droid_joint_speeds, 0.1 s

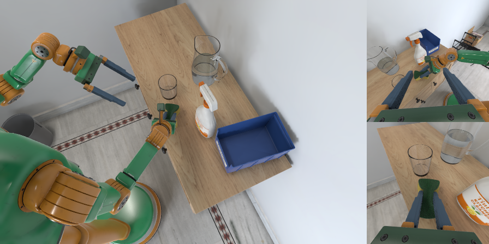R joints 0 -3 11 88 -161 46 -32, 450 -176 862, 70 14 -70, 20 -98 0, 25. L joints 47 15 -40 101 -109 79 -25, 385 -78 1098, 9 -77 -63, -99 -13 1, 80. Torso joints 919. Camera 117 -381 1673, 36 16 -92, 36 -93 -2

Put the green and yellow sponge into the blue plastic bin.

[-0.75, -0.10, 0.27, 1.26, -0.07, 0.45, 0.31, 0.73, 0.01, -0.01, 0.00, -0.04, 0.01, -0.01, -0.03, 0.00, 0.000]
